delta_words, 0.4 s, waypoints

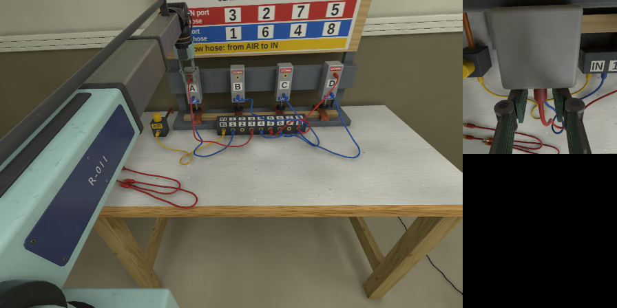R -190 312 912, 1 100 8, 100 0 -2, 27. Base. Camera 563, -3 62 78, 100 5 0

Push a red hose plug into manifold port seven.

R left 34 up 23 near 49 tipaway 2 ccw 8 open 5 B500500500
